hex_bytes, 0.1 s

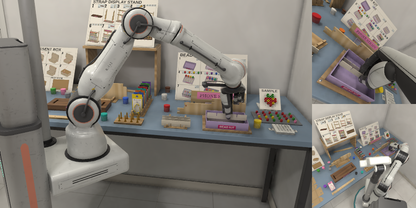R 343 477 1209, 14 98 9, 19 -12 97, 0, tips 21 56 176, 34 75 178, 9 76 178, -14 61 80, -31 60 72. Base. Camera 543, 0 34 94, 100 -1 0

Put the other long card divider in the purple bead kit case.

8047FB81E800800800FFF800800800800800800800800800800800800800800800800800800
